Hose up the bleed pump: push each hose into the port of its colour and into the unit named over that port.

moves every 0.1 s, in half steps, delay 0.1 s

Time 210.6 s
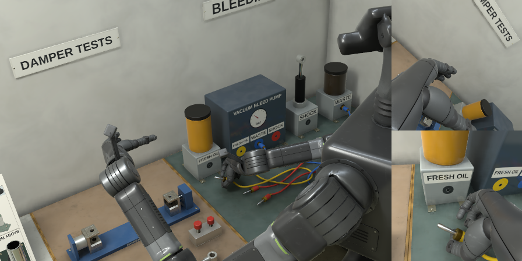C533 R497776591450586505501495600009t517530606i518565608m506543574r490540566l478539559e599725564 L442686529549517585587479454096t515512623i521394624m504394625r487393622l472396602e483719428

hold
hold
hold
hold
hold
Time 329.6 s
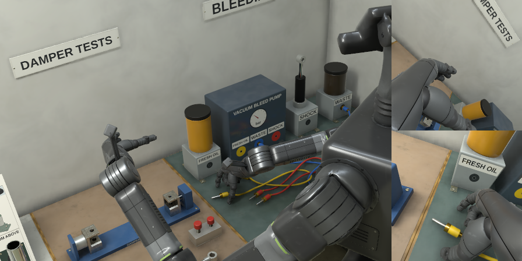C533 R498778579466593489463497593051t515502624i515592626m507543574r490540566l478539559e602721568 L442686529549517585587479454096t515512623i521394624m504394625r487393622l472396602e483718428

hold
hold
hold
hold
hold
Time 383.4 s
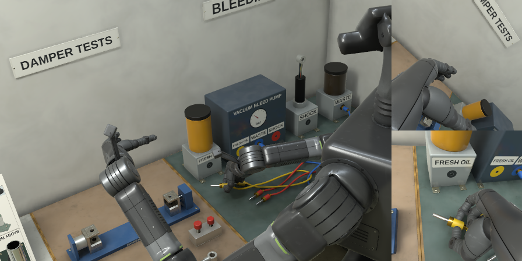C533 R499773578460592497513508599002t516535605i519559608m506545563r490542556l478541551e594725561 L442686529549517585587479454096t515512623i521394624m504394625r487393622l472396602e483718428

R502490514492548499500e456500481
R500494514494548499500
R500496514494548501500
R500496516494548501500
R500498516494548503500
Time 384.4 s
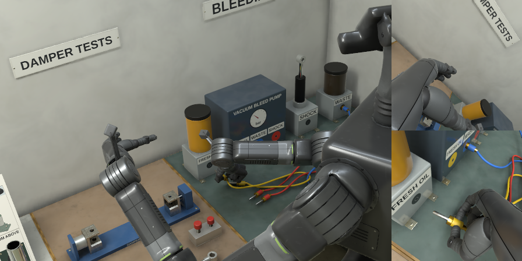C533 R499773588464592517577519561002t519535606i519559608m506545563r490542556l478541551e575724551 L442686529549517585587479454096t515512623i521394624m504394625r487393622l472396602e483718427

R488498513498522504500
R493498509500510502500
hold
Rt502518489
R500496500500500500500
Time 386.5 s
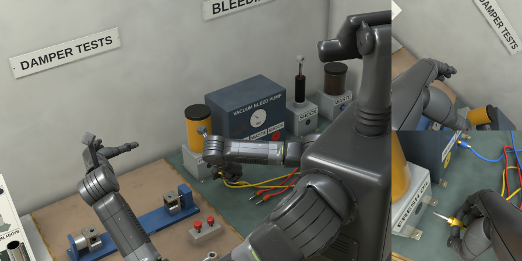C533 R497773591465591521584521550002t519535606i518559608m506545563r490542556l478541551e568724548 L430686521549517585587479454096t515512623i521394624m504394625r487393622l472396602e470718420

R527498513 B505513500
R525498513 B504511501
R523498513 B504510500
R519498510 B503508500
R515498508 B503506500
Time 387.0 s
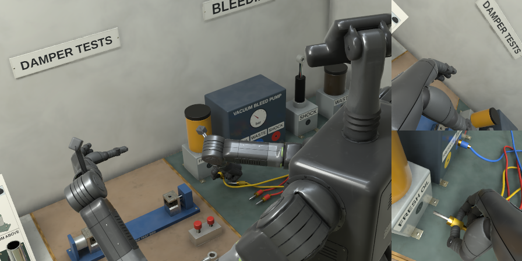C533 R497773590465591521584520550002t519535606i518559608m506545563r490542556l478541551e568725547 L424686518549517585587479454096t515512623i521394624m504394625r487393622l472396602e465719417

B501504500
hold
hold
hold
hold
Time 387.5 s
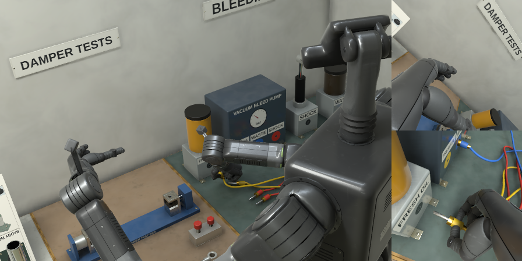C533 R497773590465591521584521550002t519535606i518559608m506545563r490542556l478541551e567725546 L423686517549517585587479454096t515512623i521394624m504394625r487393622l472396602e464719416

R502498500
hold
hold
Rt501518490
hold
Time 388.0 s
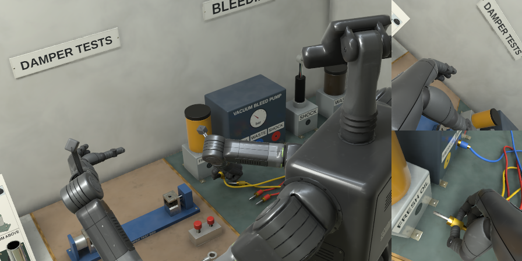C533 R497773590465591521584520550002t519535606i518559608m506545563r490542556l478541551e568725546 L423686517549517585587479454096t515512623i521394624m504394625r487393622l472396602e464718416

hold
R498496498
R500498498
hold
R502498502500500496500
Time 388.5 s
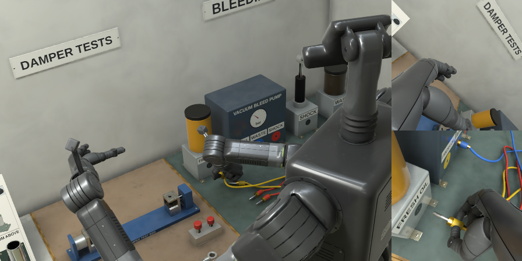C533 R497773591465591521584521550002t518535606i518559608m506545563r490542556l478541551e568725546 L423686517549517585587479454096t515512623i521394624m504394625r487393622l472396602e464718416

R498496504499500494500
R493496507497498490500
R491496509496496485500
R490494513494496483500
R491494511494496483500
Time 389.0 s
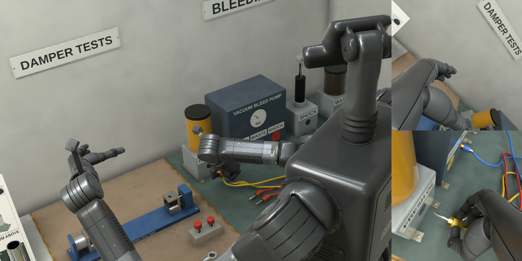C533 R496773592473595518585514551002t518535606i518559608m506545563r490542556l478541551e562722547 L423686517549517585587479454096t515512623i521394624m504394625r487393622l472396602e464718416

R493494509496498485500
R496496503499498492500
hold
hold
R502498500500500500500
R502498502
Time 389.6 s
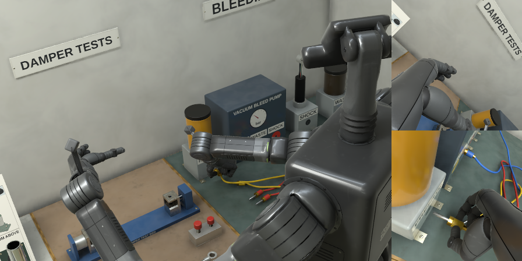C533 R495773594480597516585509553002t518535606i518559608m506545563r490542556l478541551e557719547 L423686517549517585587479454096t515512623i521394624m504394625r487393622l472396602e464719416

R502498504
R499498506
R499498508
R497496508
R497496508
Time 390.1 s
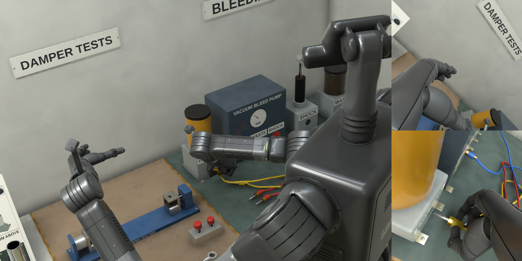C533 R494773595480597516584509553002t518535606i518559608m506545563r490542556l478541551e556718548 L423686517549517585587479454096t515512623i521394624m504394625r487393622l472396602e464719416

R497496508
R495498507
R495498507
R497498508
hold
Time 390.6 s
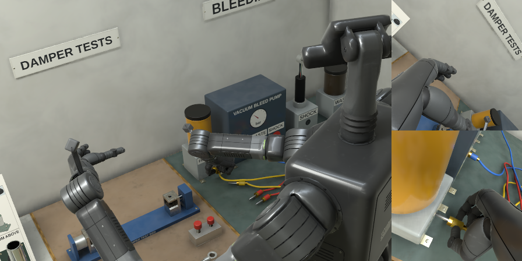C533 R493773597480597516584509553002t518535606i518559608m506545563r490542556l478541551e554717548 L423686517549517585587479454096t515512623i521394624m504394625r487393622l472396602e464719416

R500498502
hold
hold
hold
R500496502500502500500t503524485i507474478r500501500
R497496506500506500500t503525483i507474476
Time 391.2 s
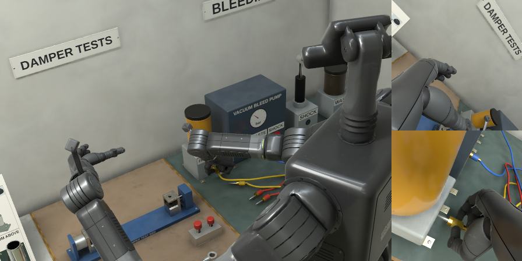C533 R493773598480597516585509553002t518535606i518559608m506545563r490543556l478541551e554716548 L423686517549517585587479454096t515512623i521394624m504394625r487393622l472396602e464719416

R495496507500510500500t503527482i507472475
R493496511500510500500
R493496511500508500500
R490494513
R490492515502504500500
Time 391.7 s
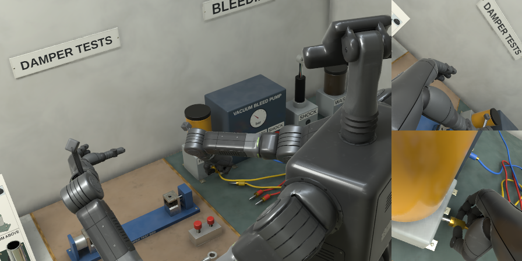C533 R492773599481597517588509547001t514537606i518560608m506545563r490543556l478541551e550714547 L423686517549517585587479454096t515512623i521394624m504394625r487393622l472396602e464718416

R488492517
R488494519t508525484i508470474
R487494521
R489494521t509526480i507471477
R489494521
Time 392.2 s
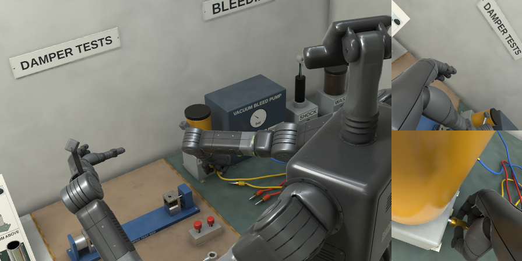C533 R491773601482597517589508546001t513537605i518560608m506545563r490543556l478541551e546711547 L423686516549517585587479454096t515512623i521394624m504394625r487393622l472396602e464718416

R489494525502500502500
R486494529
R486494529
R486494531502498502500
R500502504500500500500
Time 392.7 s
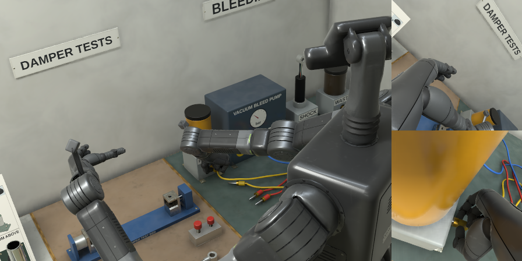C533 R490773602482597518589509545000t511538604i518561608m506545563r490543556l478541551e543708546 L424685516549517585587479454096t515512623i521394624m504394625r487393622l472396602e464718416

hold
hold
hold
hold
hold
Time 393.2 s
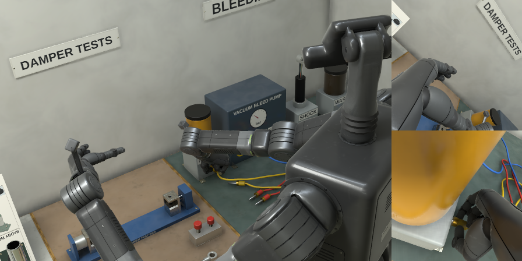C533 R490773601482597518589508544000t513538604i518561608m506545563r490543556l478541551e544710546 L423686517549517585587479454096t515512623i521394624m504394625r487393622l472396602e464718416

R499500508498500500500
R497500512496502498500
R492498515492506497500
R490498519492508497500
R492496517
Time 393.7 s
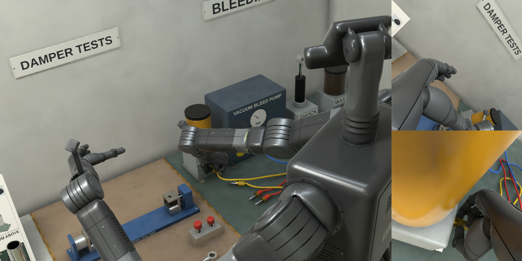C533 R490774601485598514591508540000t511539604i518561607m506545563r490543556l478541551e537702545 L423685516549517585587479454096t515512623i521394624m504394625r487393622l472396602e464718416

Rt510524482i507470478
R496496516500498500500
hold
R496494514
hold
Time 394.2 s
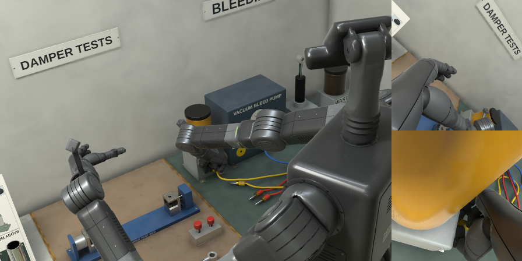C533 R489774602486598514592508539000t511539604i518561607m506545563r490543556l478541551e532697543 L424685516549517585587479454096t515512623i521394624m504394625r487393622l472396602e464718416

R498494514500500500500
hold
hold
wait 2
R499494512
R502494504
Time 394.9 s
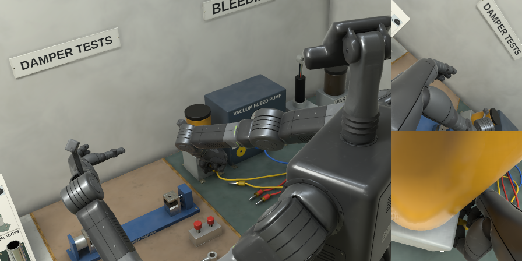C533 R490774602486598514592508538000t511539604i518561607m506545563r490543556l478541551e532696543 L423685516549517585587479454096t515512623i521394624m504394625r487393622l472396602e464718416

R506494499
R509496493
R511496491
R509496491
hold
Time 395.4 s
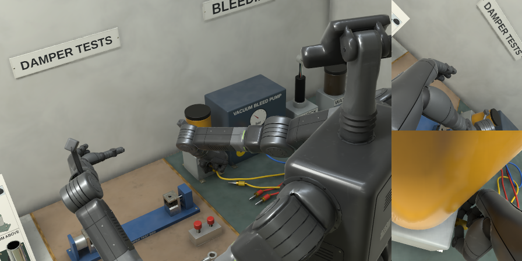C533 R490773601486598514592508539000t513538604i519561608m506545563r490543556l478541551e541706546 L423686518549517585587479454096t515512623i521394624m504394625r487393622l472396602e464719416

hold
hold
R504496498
hold
hold
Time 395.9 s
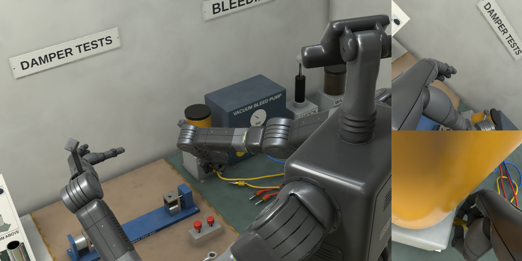C533 R490773601486598514592508539000t513538605i519561608m506545563r490543556l478541551e541706546 L423686517549517585587479454096t515512623i521394624m504394625r487393622l472396602e464719416

hold
Rt508523484i506472481
Rt504511494i502486493
Rt500499500i500499500
Ri500501500
R502498496t500499499i500502499
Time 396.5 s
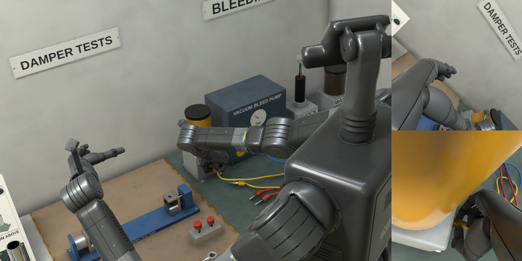C533 R491773601486598514592508539002t512536605i518561608m506545563r490543556l478541551e541706546 L423686517549517585587479454096t515512623i521394624m504394625r487393622l472396602e464719416

Rt500499499i500502499
Rt500498499i500502499
Rt500498500i500502500
hold
R504498497504498502500
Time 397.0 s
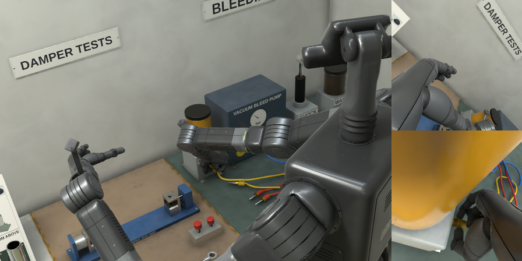C533 R491773601486598514592508539006t512534604i518565608m506545563r490543556l478541551e541706546 L423686517549517585587479454096t515512623i521394624m504394625r487393622l472396602e464719416

R509500491505496505500
R514502488511492509500i500499500
R516500486515490512500
R516500484518490514500t501499501m500500501r500499501l500500501
R514500484518490514500t502499501i500499500m500499503r500499502
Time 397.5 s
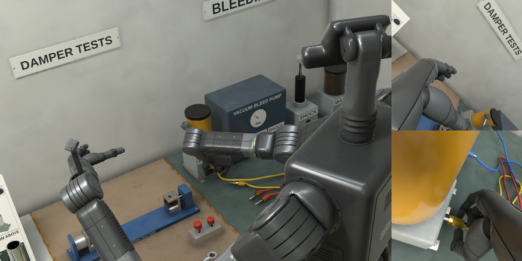C533 R492773599480596519589510544007t512533604i518565608m506545563r490543556l478541551e550715546 L423686517549517585587479454096t515512623i521394624m504394625r487393622l472396602e464719416

R512500485517490512500t503498501i500499500m500499506r500498503l501497503
R509500489513492510500t503498501m500500506r500498507l501497504
R507500493507496507500t503499501m500500506l500499503
Rm500499505l500500502
Rm500499504r500500502l501500502
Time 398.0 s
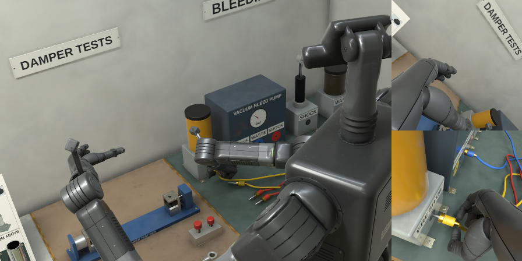C533 R494773596470591529585512551008t517531606i518564608m506544571r490540563l478539556e561723546 L423686517549517585587479454096t515512623i521394624m504394625r487393622l472396602e464718416

Rm500500502r500500502l501499502
Rm500500501l501500502
hold
Ri500499500l500501502
R500496500t500505500i500495500
R498496502
R498496502i500495500
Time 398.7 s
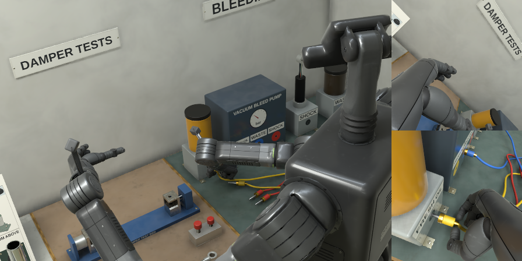C533 R494773596470591529585512551002t517534606i518560608m506543574r490540566l479539560e561723546 L423686517549517585587479454096t515512623i521394624m504394625r487393622l472396602e464719416

Ri500495500
Ri500499500
Ri500500499
Rt501502497i501494496m500500499l500500499
R500498498t502509494i503487493m500500497r500500497l500500497
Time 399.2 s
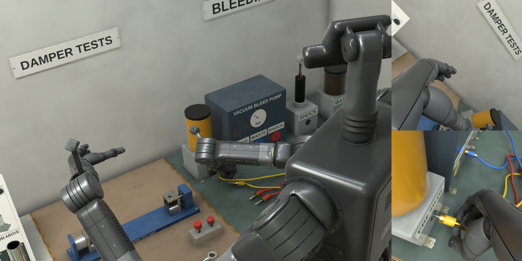C533 R493773597470591529585512551000t517536606i518559608m506543574r490540566l479539559e561722546 L423686517549517585587479454096t515512623i521394624m504394625r487393622l472396602e464719416

Rt503515490i504483489l501500497
Rt502516490i503483489m500500497r500500497
Rt502517490i501482489m500500497r500500497l501501498
Rt502514492i503485491m500500497l501500498
Rt502513493i503486492m500500497r500500497l500500498
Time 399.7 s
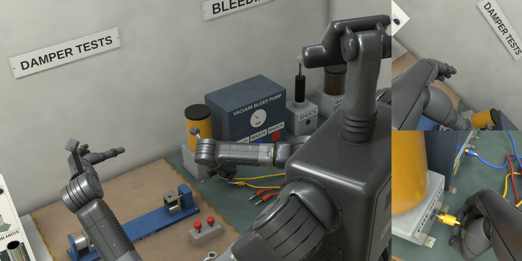C533 R493774596470591529585512551000t518537605i519555607m506543569r490540561l479540555e561723546 L423686517549517585587479454096t515512623i521394624m504394625r487393622l472396602e464719416

R500494504t503521486i505479485m500500497r500500497l500500498
R497494506t504526481i506475480m500500497l500500498
R495494509t504526480i506475479m500500497r500501498l500501498
R493492511r500501498l500501498
R492492515m500501498
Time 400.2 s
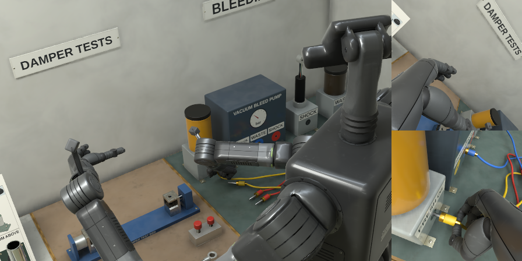C533 R493774597470591528585512551000t517539605i519555607m506544565r490540558l479540552e560722546 L423686517549517585587479454096t515512623i521394624m504394625r487393622l472396602e464719416

R490490517t505525481r500501499l500501499
R490490519i506474480m500501499
R489490521r500501499
R489490523r499501499
R489490525r499501499
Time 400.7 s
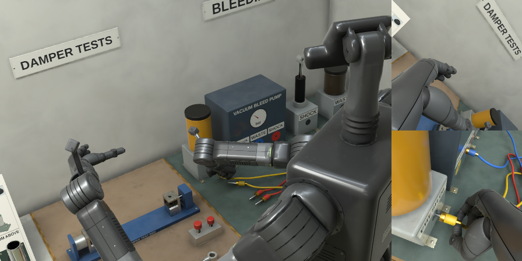C533 R493774597470591529586512550000t517539605i519555607m506545563r490542556l478542551e559721546 L423686516549517585587479454096t515512623i521394624m504394625r487393622l472396602e464718416

R487490525504500502500
R487490527
hold
R487488527
hold
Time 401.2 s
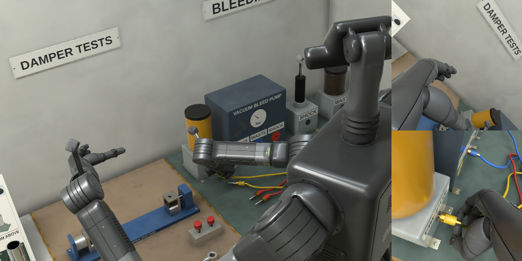C533 R492774599470590530586512550000t517539605i519555607m506545563r490542556l478542551e558721546 L423686516549517585587479454096t515512623i521394624m504394625r487393622l472396602e464718416

hold
hold
hold
hold
hold
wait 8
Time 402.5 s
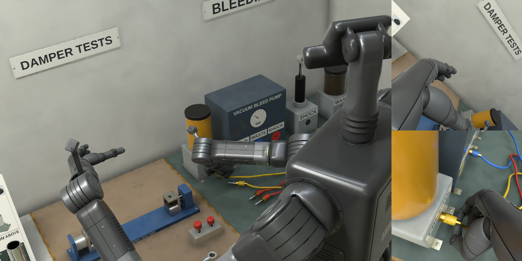C533 R491774599470591530586512550000t517539605i519555607m506545563r490542556l478542551e557720546 L423686517549517585587479454096t515512623i521394624m504394625r487393622l472396602e464718416

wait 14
R499488508
R502488504
R504488498
R507490495502500502500
R507490493
Rt505526480i507473478r500501500
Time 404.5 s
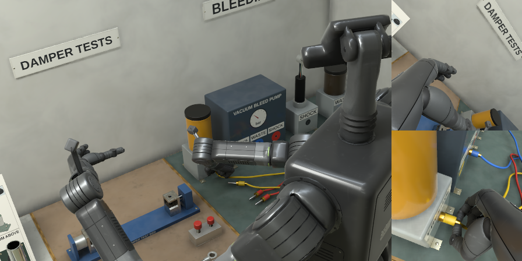C533 R491774599469590530586513550000t517539605i519555608m506545563r490542556l478542551e559722546 L423686517549517585587479454096t515512623i521394624m504394625r487393622l472396602e464719416

hold
hold
hold
hold
hold
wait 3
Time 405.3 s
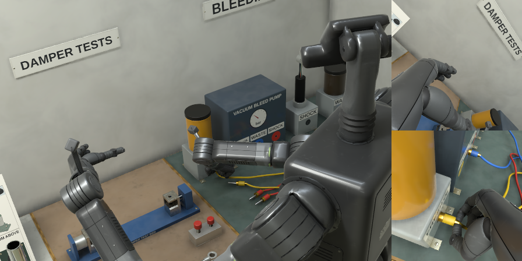C533 R492774599469590530586513550000t517539605i519555608m506545563r490543556l478542551e559722546 L423686517549517585587479454096t515512623i521394624m504394625r487393622l472396602e464719416

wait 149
R504492498t505525481i507474479
Rt503516491i504483488m500499503r500499502l500499501
R502492500t501500498i500500497m500498507r500498507l501498505
Rt500490501i499510500m500499507r500498508
Rt500489501i499511499m500500505l501499506
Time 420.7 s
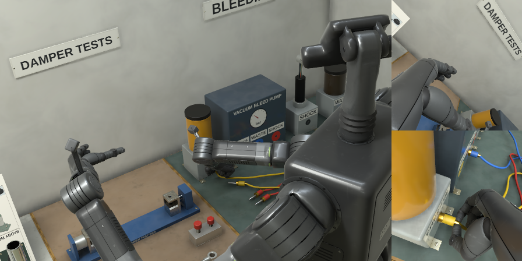C533 R492774599469590530586513550000t517537605i518557608m506543568r490541561l478540554e559721546 L423686517549517585587479454096t515512623i521394624m504394625r487393622l472396602e464719416

R502494498t501489502i499511500r500499503
R504494498t500496500i499504500m500500504r500500502l500499502
R504486497i500500501l500500502
R513470493i500498500r500500501l500500501
R524454489500498500500t500501500
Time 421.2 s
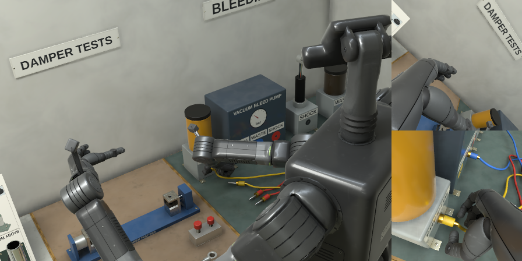C533 R492771599469590531586513550013t517527606i517567608m506543574r490541566l479539559e560721546 L423686517549517585587479454096t515512623i521394624m504394625r487393622l472396602e464719416

R546450483502484498500
R563458479504468497500
R571470480505454495500e617514532
R568480484505450495500e617502534
R563488492507448495500e617490532
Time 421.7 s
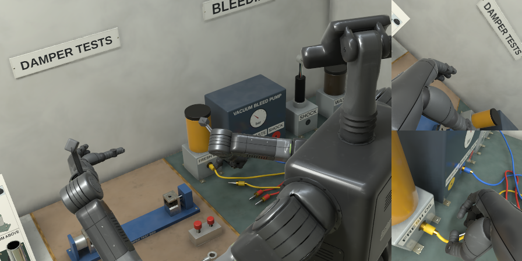C533 R504762595465590526573509568012t517528606i517566608m506543574r490540566l479539560e582725553 L423686517549517585586479454096t515512623i521394624m504394625r487393622l472396602e464719416

R563492495509450495500
R563496499508450497500
R564500502506450497500
R566502506506454499500
R562500505506462501500
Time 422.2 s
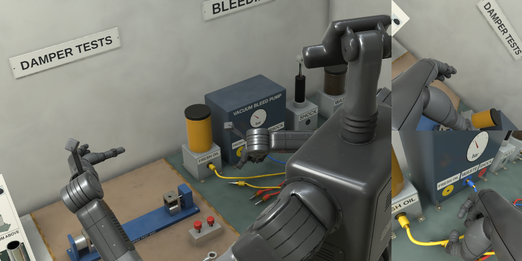C533 R517761594460590517542502591012t517528606i517566608m506543574r490540566l479539560e605720557 L423686517549517585587479454096t515512623i521394624m504394625r487393622l472396602e464718416

R546500504504476500500
R526500499502486500500
R508498499500496500500
hold
hold
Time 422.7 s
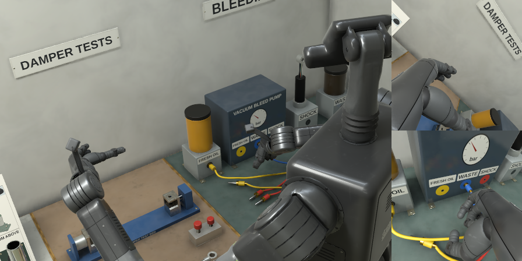C533 R526762594457590511524500597012t517528606i517566608m506543574r490540566l479539560e620712560 L423686517549517585587479454096t515512623i521394624m504394625r487393622l472396602e464718416

hold
hold
R498498496t500501500i500499500
R495500489500498500500t500504498i501495498m500500498r500500498l500500498
R487506476500492500500t500501500i500499500m500501500r501500500l501500500
R476512463500486500500t500499501i500501501r500500501e490508497
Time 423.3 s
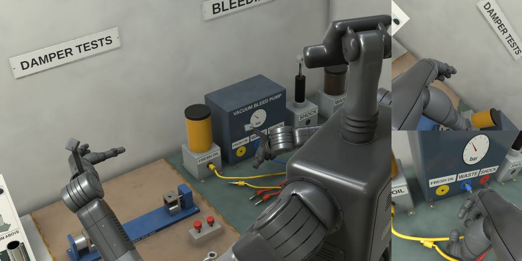C533 R526762594457590511524500597008t517530605i518564607m507543573r490540565l478539559e619713559 L423686517549517585587479454096t515512623i521394624m504394625r487393622l472396602e464718416

R468518452500480500500t500498501r500500501l500500501e486512496
R460520445500474500500m500500501e485514494
R457524442500470500500e485516492
R456526444500472500500
R473534456500482500500
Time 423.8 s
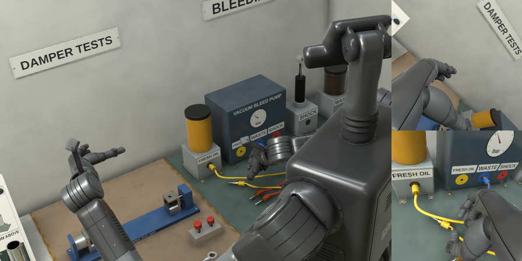C533 R517767582456590502504500600011t517528606i518566608m507544574r490540566l478539560e615717558 L423686517549517585587479454096t515512623i521394624m504394625r487393622l472396602e464718416

R489542473
R500542486
R502536496
R503522510
R501510524
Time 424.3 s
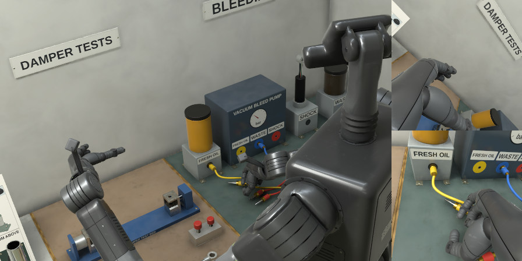C533 R514776577456590500499500600011t517528606i518566608m507544574r490540566l478539560e614720554 L423686517549517585587479454096t515512623i521394624m504394625r487393622l472396602e464718416

R500502534
R499498538
R501498540
R501496538e498486516
R500496530
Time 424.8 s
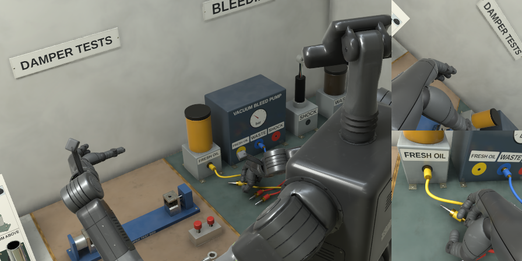C533 R514777584456590499499500600011t517528606i518566608m507544574r490540566l478539560e613719556 L423686517549517585587479454096t515512623i521394624m504394625r487393622l472396602e464718416

R501496522
R501498512
R501498506
Ri499501499
hold
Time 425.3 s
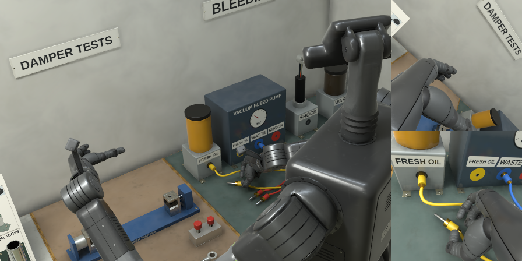C533 R514777590456590499499500600011t517528606i518565608m507544574r490540566l478539560e612717558 L423686517549517585587479454096t515512623i521394624m504394625r487393622l472396602e464719416

hold
R500500498
R498504498i499501501
R496512498500504500500
R494518497500508502500
R494520497i499501501
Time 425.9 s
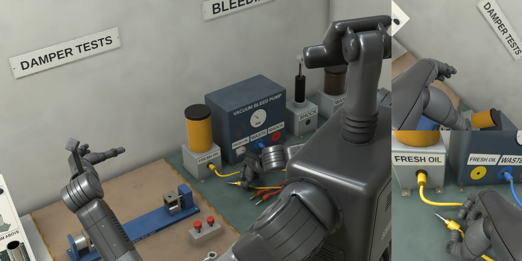C533 R513780589456590500501500600011t517528606i517566608m507544574r490540566l478539560e611719557 L423686517549517585587479454096t515512623i521394624m504394625r487393622l472396602e464719416

R498516500
R500512500
hold
hold
Ri500501499
